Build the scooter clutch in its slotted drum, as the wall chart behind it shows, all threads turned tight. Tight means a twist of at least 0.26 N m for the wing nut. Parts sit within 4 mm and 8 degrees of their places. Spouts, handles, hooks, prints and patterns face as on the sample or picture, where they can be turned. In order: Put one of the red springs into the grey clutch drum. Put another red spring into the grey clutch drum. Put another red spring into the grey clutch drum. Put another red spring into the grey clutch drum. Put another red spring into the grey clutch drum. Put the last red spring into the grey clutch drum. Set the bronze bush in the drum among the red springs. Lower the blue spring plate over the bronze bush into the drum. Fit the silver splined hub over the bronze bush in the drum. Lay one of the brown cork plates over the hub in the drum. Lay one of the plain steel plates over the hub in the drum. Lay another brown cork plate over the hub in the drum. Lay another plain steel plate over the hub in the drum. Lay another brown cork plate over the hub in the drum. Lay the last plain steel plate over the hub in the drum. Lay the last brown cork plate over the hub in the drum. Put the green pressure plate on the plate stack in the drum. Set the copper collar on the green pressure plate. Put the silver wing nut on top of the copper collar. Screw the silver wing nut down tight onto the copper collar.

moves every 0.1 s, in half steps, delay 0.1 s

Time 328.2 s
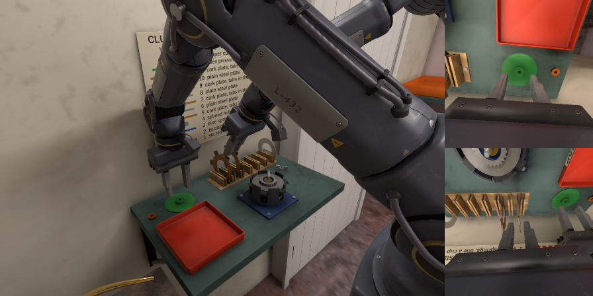C526 R499570394465586537427500431017e587480369 L464589379500600500422501438041e495486321

R494522510
R496518507
R495514505
R499506502
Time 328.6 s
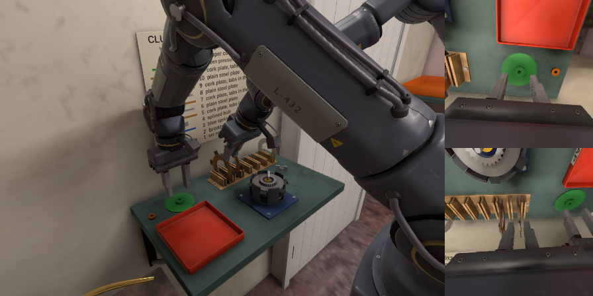C526 R497574396466586537427500432017e585483369 L464589379500600500422501438041e495486321

hold
hold
R502498499500500500483
hold
hold
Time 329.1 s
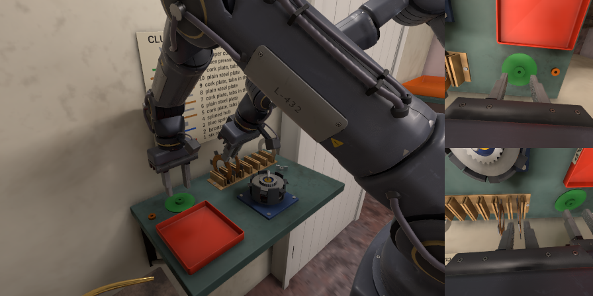C526 R497575396466586537427500432017e584484370 L464589379500600500422501438041e495486321

hold
hold
hold
R504496499
R504484499
